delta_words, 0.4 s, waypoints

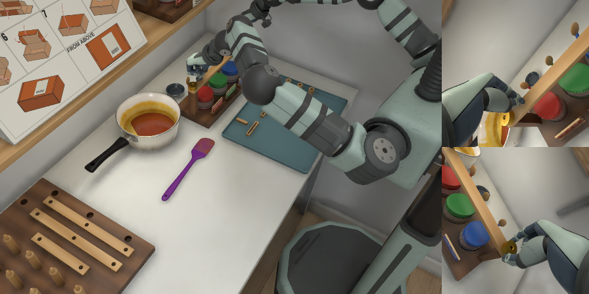R 94 821 1206, 1 100 -1, -96 1 28, 13, tips 10 21 105, 15 55 106, 6 37 58, -8 34 53. L -39 826 1003, -1 100 0, 84 1 -54, 0, tips 7 -43 102, 15 -36 103, 5 -36 61, -8 -34 55. Base. Camera 971, 3 76 65, 100 -3 0

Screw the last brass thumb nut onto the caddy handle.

R right 0 cw 1 tipright 1 open 7t500496500i500506500m500500499r500500499 L down 4 near 1 tipaway 0t505506503i499494502m500500500r500500500 B500501500
